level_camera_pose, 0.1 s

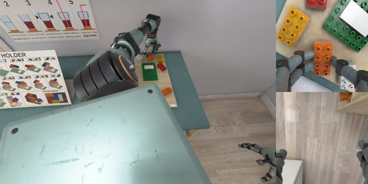R 551 696 73, -2 100 3, -23 -4 97, 126, tips 0 -75 146, 12 74 147, -12 74 147. L 83 607 736, 0 100 0, -82 0 -57, 25, tips 0 22 145, 12 -20 146, -12 -20 146. Base. Head 71 55. Camera 1452, 0 83 56, 100 0 0
R638674268498600503477496597126t500500500i500500500m500500500 L521652434500600500418500443025t500500500i500500500m500500500 B500500500 E500500

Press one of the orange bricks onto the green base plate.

L524648430500600500418500443010t500468484i500526489m500526489
